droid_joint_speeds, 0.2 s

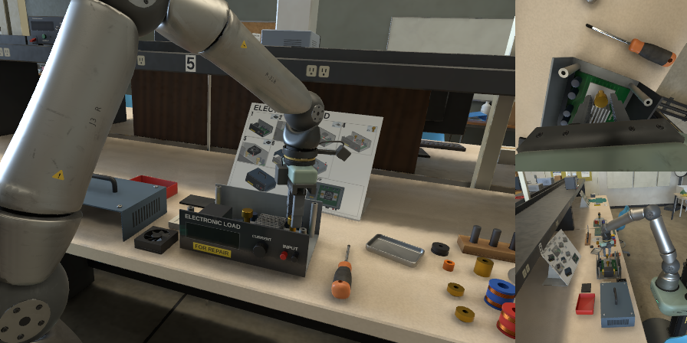R joints 26 19 -7 102 2 59 32, 456 -252 85, 0 -1 -100, -91 -42 1, 34. Torso joints 442. Base. Camera -194 -362 388, 91 28 -30, 31 -95 6

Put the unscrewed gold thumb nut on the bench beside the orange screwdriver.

[-0.33, 0.00, -0.40, 0.02, 0.16, -0.03, 2.10, 0.69, 0.000, 0.000, 0.000, 0.00]
